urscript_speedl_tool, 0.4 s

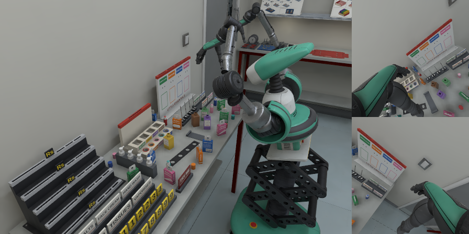R 371 441 1705, 0 100 -1, -88 0 48, 96, tips 15 -12 123, 21 106 124, 4 106 125, -13 107 122, -28 104 102. L 163 440 1284, 0 100 -1, 88 0 -48, 96, tips 15 12 123, 21 -106 124, 4 -106 125, -13 -107 122, -28 -104 102. Base. Camera 1675, -2 51 86, 100 3 0

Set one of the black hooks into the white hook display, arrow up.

speedl(in_tool([-0.001, 0.000, 0.000, 0.00, 0.00, 0.00]), a=5) # right
rq_move(0) # right
set_thumb([0.000, 0.000, 0.000]) # right
set_index([0.000, 0.000, 0.000]) # right
set_middle([0.000, 0.000, 0.000]) # right
set_ring([0.000, 0.000, 0.000]) # right
set_little([0.000, 0.000, 0.000]) # right
speedl(in_tool([0.001, 0.000, -0.001, 0.00, 0.00, 0.00]), a=5) # left
rq_move(0) # left
set_thumb([0.000, 0.000, 0.000]) # left
set_index([0.000, 0.000, 0.000]) # left
set_middle([0.000, 0.000, 0.000]) # left
set_ring([0.000, 0.000, 0.000]) # left
set_little([0.000, 0.000, 0.000]) # left
set_base([0.042, -0.070, -0.136])
